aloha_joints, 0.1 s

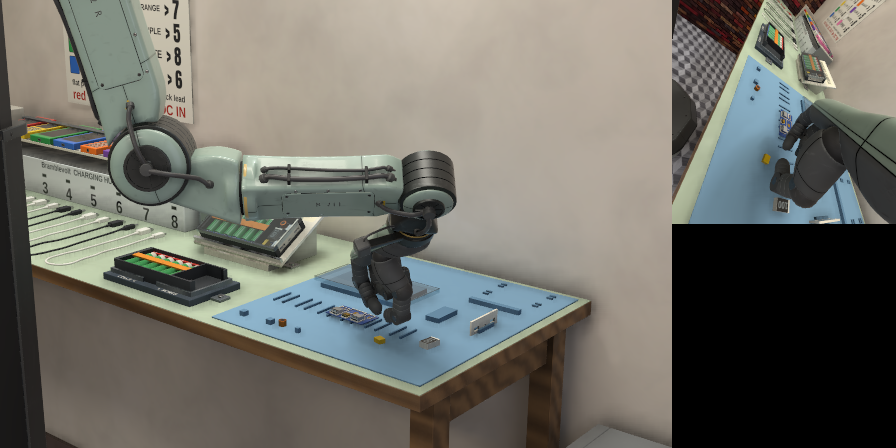R joints -16 8 83 39 -100 -117, 424 227 36, 10 14 -98, -68 73 4, 7, tips 22 38 129, 24 75 131, 8 52 88, -13 49 79. Torso joints 800. Camera 739 -1201 596, -25 93 -28, 96 26 0
[-0.274, 0.135, 1.449, 0.685, -1.747, -2.035, 0.06, 0.022, 0.038, 0.129, 0.024, 0.075, 0.131, 0.008, 0.052, 0.088, -0.013, 0.049, 0.079, 0.800]

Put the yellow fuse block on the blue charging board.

[-0.311, 0.218, 1.348, 0.634, -1.817, -1.921, 0.06, 0.022, 0.037, 0.129, 0.024, 0.075, 0.131, 0.008, 0.052, 0.089, -0.013, 0.049, 0.079, 0.800]
